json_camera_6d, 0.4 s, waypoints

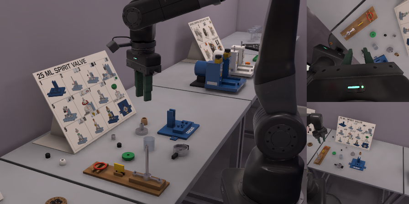R -28 -21 1001, 0 94 35, -53 -29 80, 34. Base. Camera 578, 0 -94 -34
{"arm": {"position": [-0.028, -0.021, 1.001], "rotation": [-0.848, 0.181, -0.498, -0.530, -0.294, 0.796], "gripper": 0.034}, "base": [0.000, 0.000, 0.000]}

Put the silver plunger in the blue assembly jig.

{"arm": {"position": [-0.019, 0.057, 0.970], "rotation": [-0.519, 0.295, -0.802, -0.855, -0.176, 0.488], "gripper": 0.029}, "base": [0.000, 0.000, 0.000]}
